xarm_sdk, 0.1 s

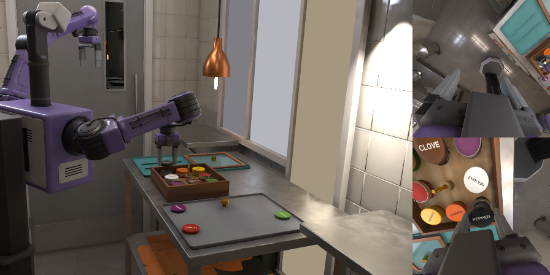R 510 -153 97, 0 0 -100, -84 54 0, 54. L 499 309 472, 0 0 -100, 0 -100 0, 94. Base. Camera -670 -1158 561, 80 55 -22, 57 -82 4
right.set_servo_cartesian([509.8, -152.8, 96.7, 179.9, 0.0, -122.4])
right.set_gripper_position(489)
left.set_servo_cartesian([498.7, 309.2, 472.1, -180.0, 0.0, 0.0])
left.set_gripper_position(850)
base.move(0.0, 0.0, 0.0)

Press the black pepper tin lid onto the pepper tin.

right.set_servo_cartesian([508.9, -152.7, 90.6, 179.9, 0.0, -122.4])
right.set_gripper_position(406)
base.move(0.1, 0.0, 0.0)
